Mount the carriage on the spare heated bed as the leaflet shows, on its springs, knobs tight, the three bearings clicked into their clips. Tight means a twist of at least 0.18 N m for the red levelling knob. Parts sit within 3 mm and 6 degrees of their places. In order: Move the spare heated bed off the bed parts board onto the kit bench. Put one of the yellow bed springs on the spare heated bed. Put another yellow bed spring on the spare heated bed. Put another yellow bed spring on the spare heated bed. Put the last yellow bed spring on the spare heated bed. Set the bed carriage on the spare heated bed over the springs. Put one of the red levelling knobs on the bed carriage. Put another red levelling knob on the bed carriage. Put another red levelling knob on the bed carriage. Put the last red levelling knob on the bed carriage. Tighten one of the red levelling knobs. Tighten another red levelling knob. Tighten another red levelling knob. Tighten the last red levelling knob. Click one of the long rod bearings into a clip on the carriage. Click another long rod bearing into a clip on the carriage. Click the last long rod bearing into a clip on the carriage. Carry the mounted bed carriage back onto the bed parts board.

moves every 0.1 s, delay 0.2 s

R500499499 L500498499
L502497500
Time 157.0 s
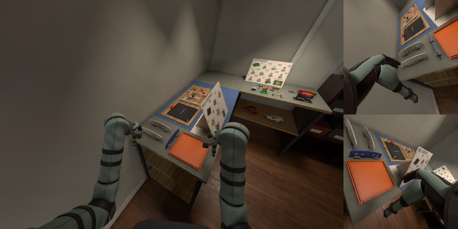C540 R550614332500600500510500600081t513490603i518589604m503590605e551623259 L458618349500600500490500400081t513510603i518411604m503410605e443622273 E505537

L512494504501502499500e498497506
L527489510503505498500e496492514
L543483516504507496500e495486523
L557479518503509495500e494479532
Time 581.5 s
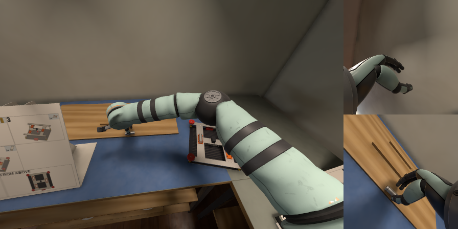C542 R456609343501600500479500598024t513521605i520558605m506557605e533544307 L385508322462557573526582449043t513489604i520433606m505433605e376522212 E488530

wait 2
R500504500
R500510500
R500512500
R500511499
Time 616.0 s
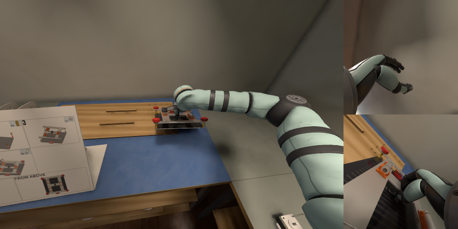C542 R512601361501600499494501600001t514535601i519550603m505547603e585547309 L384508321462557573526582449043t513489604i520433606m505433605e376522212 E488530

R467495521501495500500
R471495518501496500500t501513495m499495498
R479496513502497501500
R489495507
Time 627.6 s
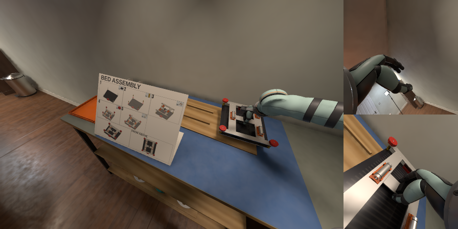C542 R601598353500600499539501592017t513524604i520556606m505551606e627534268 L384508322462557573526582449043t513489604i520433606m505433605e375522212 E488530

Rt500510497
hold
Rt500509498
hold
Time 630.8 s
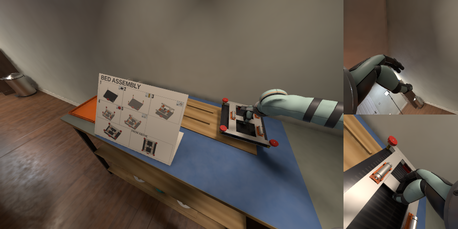C542 R601598353500600499539501592016t513525604i520556605m506551606e627534268 L384508322462557573526582449043t513489604i520433606m505433605e375522212 E488530

hold
hold
hold
hold
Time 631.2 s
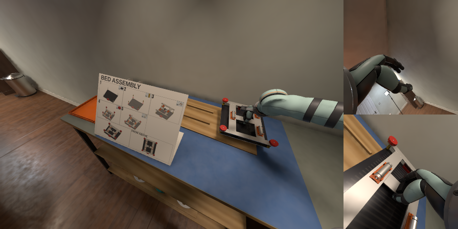C542 R601598353500600499539501592016t513525604i520556605m506551606e627534268 L384508322462557573526582449043t513489604i520433606m505433605e375522212 E488530

hold
hold
hold
hold
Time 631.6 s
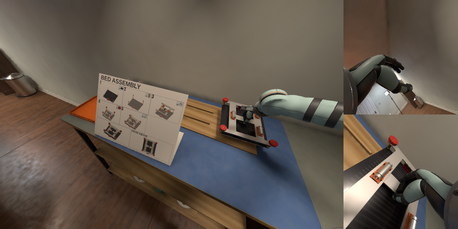C542 R601598353500600499539501592016t513525604i520556605m506551606e627534268 L384508322462557573526582449043t513489604i520433606m505433605e375522212 E488530

hold
hold
hold
hold
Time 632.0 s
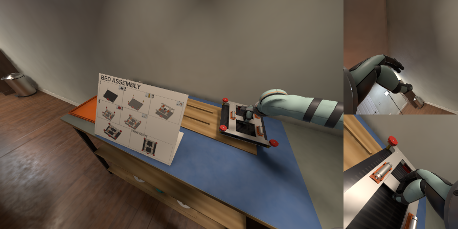C542 R601598353500600499539501592016t513525604i520556605m506551606e627534268 L384508322462557573526582449043t513489604i520433606m505433605e375522212 E488530

hold
hold
hold
R492495503
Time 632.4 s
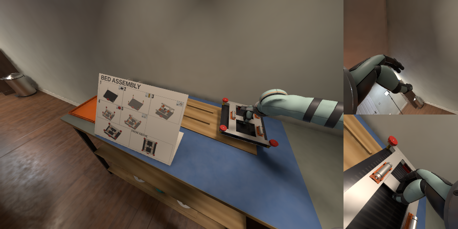C542 R601598353500600499539501592016t513525604i520556605m506551606e627534268 L384508322462557573526582449043t513489604i520433606m505433605e375522212 E488530

R484495508
R475495514501499500500
R470496517
R467496518501499500500
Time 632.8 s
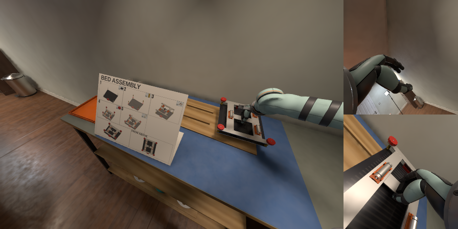C542 R597598356500600499539501592016t513525604i520556605m506551606e626536272 L384508322462557573526582449043t513489604i520433606m505433605e375522212 E488530

R466495518
R467495518501499500500
R468495518501498500500
R468495518
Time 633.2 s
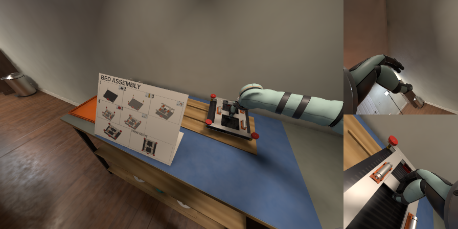C542 R584598364500600499538501593016t513525604i520556605m506551606e620541283 L384508322462557573526582449043t513489604i520433606m505433605e375522212 E488530

R467496518501499500500
R467496518
R468496518501499500500
R468495518501498500500
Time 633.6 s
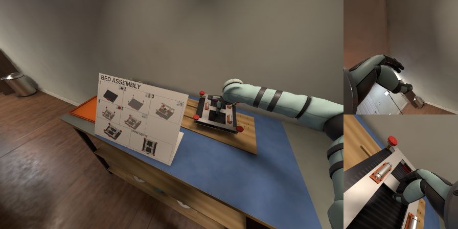C542 R570599373500600499536501593016t513525604i520556605m506551606e610545294 L384508321462557573526582449043t513489604i520433606m505433605e375522212 E488530

R469495517e468503520
R474495514
R481495510502499500500
R491495504
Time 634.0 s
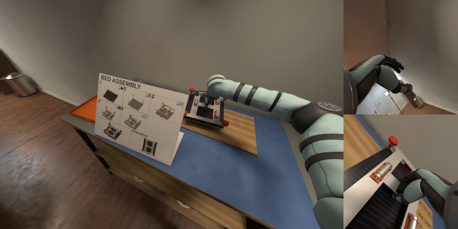C542 R556599381500600499534502594016t513526604i520556605m506551606e598547303 L384508321462557573526582449043t513489604i520433606m505433605e375522212 E488530

hold
hold
hold
hold
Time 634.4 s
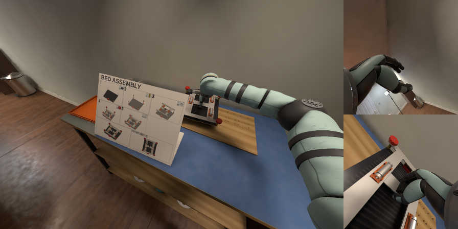C542 R551599385500600500533500594016t513525604i520556605m506551606e593548305 L384508321462557573526582449043t513489604i520433606m505433605e376522211 E488530

hold
hold
hold
hold
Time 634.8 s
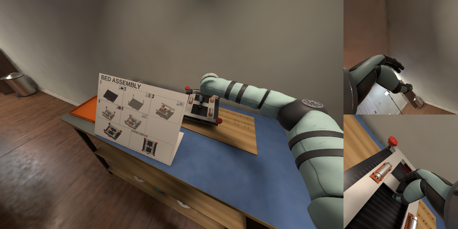C542 R551599385500600500533500594016t513525604i520556605m506551606e593548305 L384508321462557573526582449043t513489604i520433606m505433605e376522212 E488530

hold
hold
hold
hold
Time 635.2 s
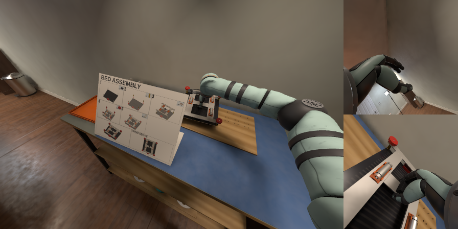C542 R551599385500600500533500594016t513525604i520556605m506551606e593548305 L384508321462557573526582449043t513489604i520433606m505433605e376522212 E488530

hold
hold
hold
hold
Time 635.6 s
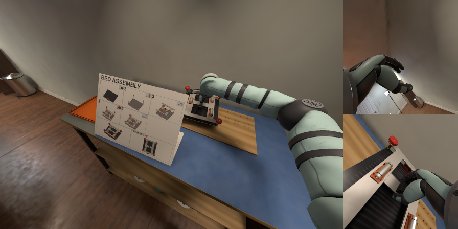C542 R551599385500600500533500594016t513525604i520556605m506551606e593548305 L384508321462557573526582449043t513489604i520433606m505433605e376522212 E488530

hold
hold
hold
hold
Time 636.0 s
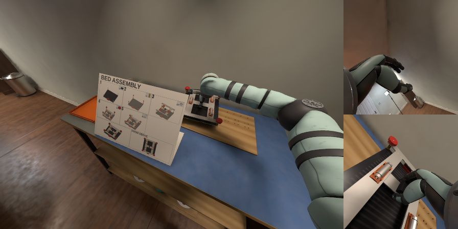C542 R551599385500600500533500594016t513525604i520556605m506551606e593548305 L384508321462557573526582449043t513489604i520433606m505433605e376522212 E488530

hold
hold
hold
Rt501515495i500494499m499493497
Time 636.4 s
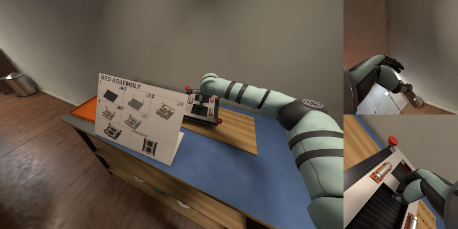C542 R551599385500600500533500594016t513525604i520556605m506551606e593548305 L384508321462557573526582449043t513489604i520433606m505433605e376522212 E488530

Rt502522491i499490497m499490495
hold
R500494499m499490496
R500493499i499491498
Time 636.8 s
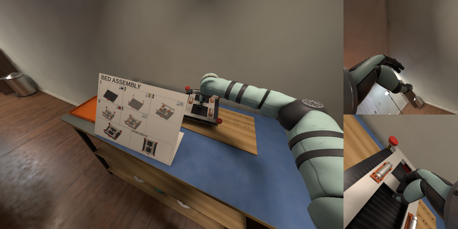C542 R551599385500600500533500594014t513526604i520555605m506551605e593548305 L384508321462557573526582449043t513489604i520433606m505433605e376522212 E488530

R500492498
R500491498
hold
hold
